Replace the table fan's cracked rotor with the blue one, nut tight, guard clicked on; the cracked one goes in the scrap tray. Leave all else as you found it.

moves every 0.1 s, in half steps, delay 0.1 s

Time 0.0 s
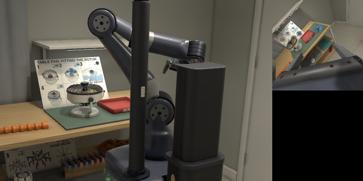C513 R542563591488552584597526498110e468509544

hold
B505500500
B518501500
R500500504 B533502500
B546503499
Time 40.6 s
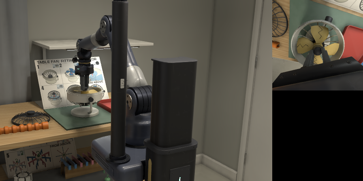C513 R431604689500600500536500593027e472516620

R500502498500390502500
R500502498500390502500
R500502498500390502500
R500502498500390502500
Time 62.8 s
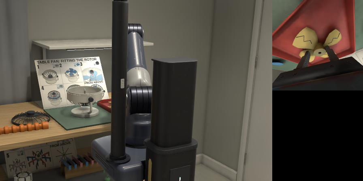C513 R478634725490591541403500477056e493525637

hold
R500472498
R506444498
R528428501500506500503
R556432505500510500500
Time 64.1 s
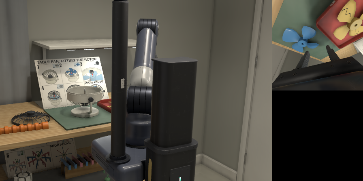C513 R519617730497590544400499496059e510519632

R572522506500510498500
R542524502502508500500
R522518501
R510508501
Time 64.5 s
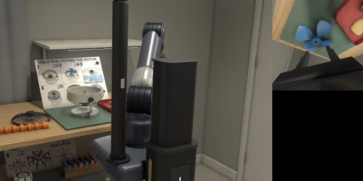C513 R533622731501590544400499503059e517523635

hold
hold
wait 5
R498498498
hold
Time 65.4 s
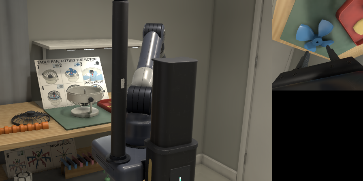C513 R534622732501590544400500503059e517524635

hold
hold
R494518500
R490534499
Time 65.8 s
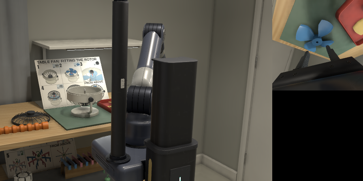C513 R533622732501590544400500503059e517524635

R492540500
R498536500
R500536498
R500528498
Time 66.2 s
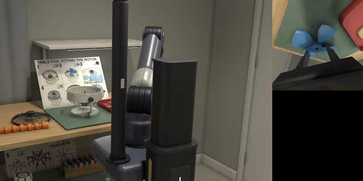C513 R532631732501590544400500503059e517528639

R500518498
hold
hold
R500496498500500500460
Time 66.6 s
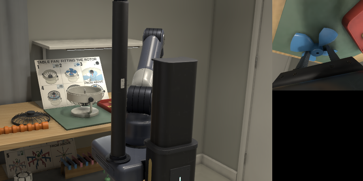C513 R532635732501590544400500503059e518530640

R500498498500500500460
R500498498500500500460
R500498498500500500460
R500498498500500500490
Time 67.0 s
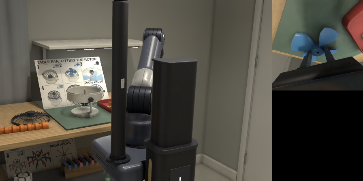C513 R532635732501590544400500503041e518530640

R500498498500500500490
R500498498500500500490
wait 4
R500468498
R498436498
R496412496500498500500
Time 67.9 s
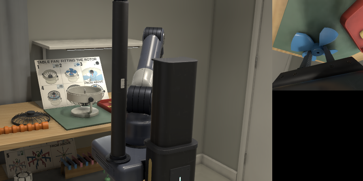C513 R532630732501590544400500503041e518529639

R490402493500494500500
R477396489500492500500
R461406482500492500500
R443416475500492500500
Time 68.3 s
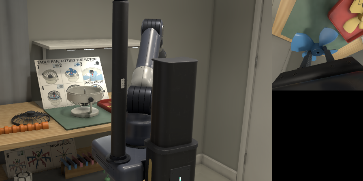C513 R528609730499590544400500498041e515519631

R430426468500492500500
R420444464500492500500
R412456463500492500500
R406466461500490500500
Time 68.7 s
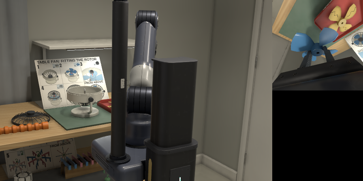C513 R512595724497590544400500492041e508510621

R406474459500490500500
R404484457500492500500
R404490457500492502500
R404494457500490502500
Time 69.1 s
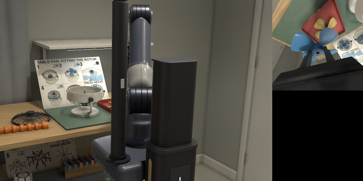C513 R491590715494590544401500486041e501504612

R402496457500490500500
R402498459498492500500
R402498459498492500500
R404500457500490500500
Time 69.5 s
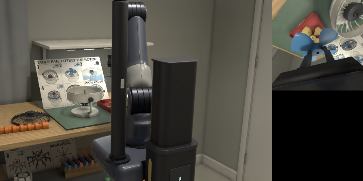C513 R469590706491590543402500480041e494502606

R404498457500490502500
R406498459500492502500
R404502459500492500500
R404508459500490500500
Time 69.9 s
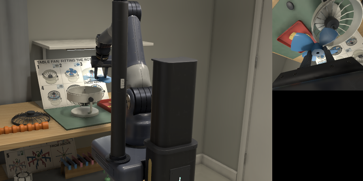C513 R448590697488590542404500473041e488501602

R412512461500490502500
R437522471500494502500
R465528484500496500500
R484520493
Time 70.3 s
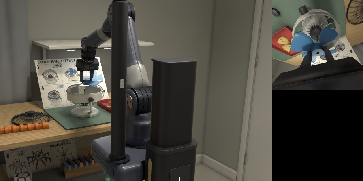C513 R431594690486590542405500468041e482502602

R494508496
hold
hold
hold
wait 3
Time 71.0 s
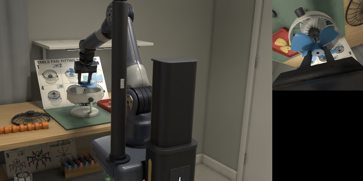C513 R430596689486590542406500467041e480503603

hold
R504500500
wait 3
R504510498
R506520498
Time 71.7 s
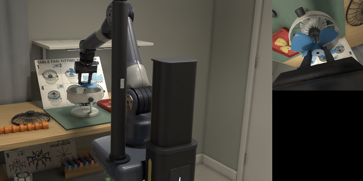C513 R430596690486590541406500467041e480503603

R504524500
R502520500
R502510498
hold
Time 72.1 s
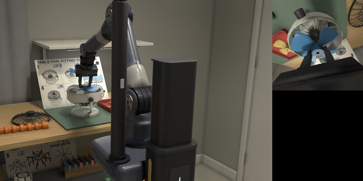C513 R430601690486590542406500467041e479504605

R502498498
hold
R502502500
R502512500
R502524498
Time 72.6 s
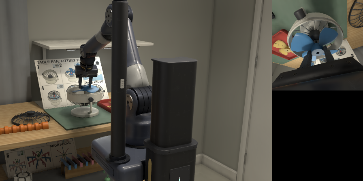C513 R431602690486590542406500467041e479504605

R502528498
R502526498
R502520498
R502514498
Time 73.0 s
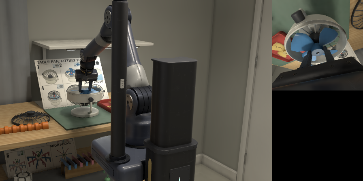C513 R430607690486590542406500467041e477506607

R502508498
hold
hold
R502504500
R502500500498500500515
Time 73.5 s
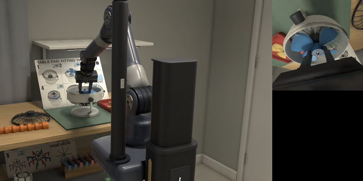C513 R430608690485590542406500467041e477506607

hold
hold
R502498498
hold
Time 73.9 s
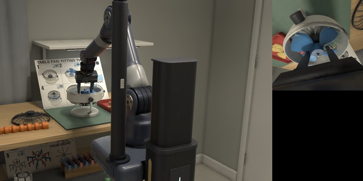C513 R431609690486590541406500467056e477506608

hold
hold
R502468500500500500492
R506438498
R535428486492500498500
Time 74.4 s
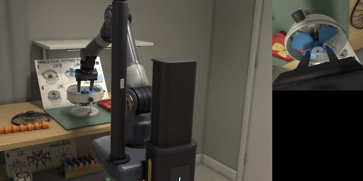C513 R431604690486590541406500467050e478506607

R565436475486502495500
R590458469482502495500
R602480463480502495500
R608494461480502493500
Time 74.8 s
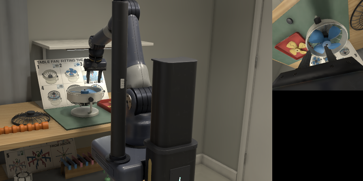C513 R446593684489594532405499468048e486500599

R608500461482504493500
R604510463482504493500
R596524465480502493500
R565560475482502493500
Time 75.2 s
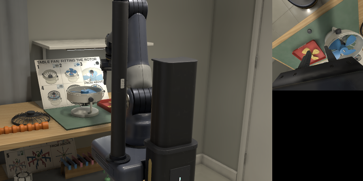C513 R468594676493598519405499470048e494497593

R535594488484504493500
R516608495484504495500
R508606496484502495500
R504592496486502495500
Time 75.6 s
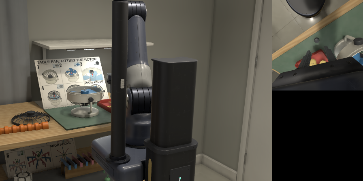C513 R476614674497600507404499472048e494501604

R502572498490502495500
R502544498
R500518498498500500500
R500504498
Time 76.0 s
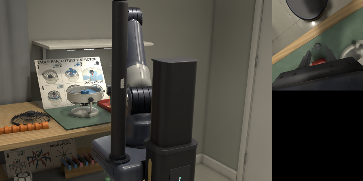C513 R476628673500600500404500473048e491507616

hold
hold
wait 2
R502520500
R502542500
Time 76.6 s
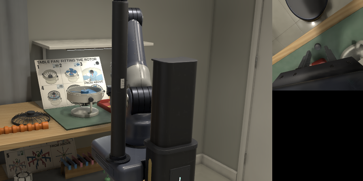C513 R476628673500600500404500473048e491508616

R500546500
R500538500
R500522500
hold
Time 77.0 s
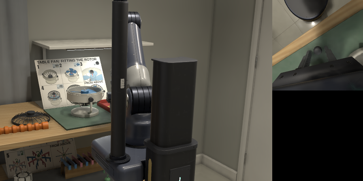C513 R476638673500600500404500473048e489512622

hold
R502498498500500500460
R502500498500500500460
R500500498500500500460
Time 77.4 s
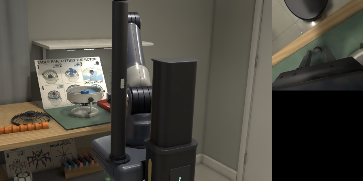C513 R476638673500600500404500473041e489512622

R500498498500500500464
hold
hold
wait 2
R502472500
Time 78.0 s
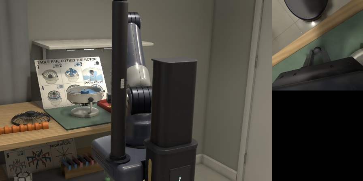C513 R476638673500600500404500473027e489512622

R502442500
R500416498500496500500
R498404498500492500500
R498396500500490500500
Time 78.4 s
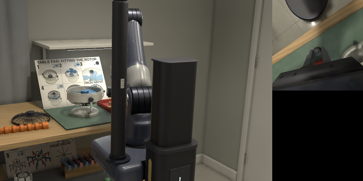C513 R476627673500600500404500472027e491507616

R496396502500490500500
R492398502498492500500
R484402505498492500500
R461422514500490500500
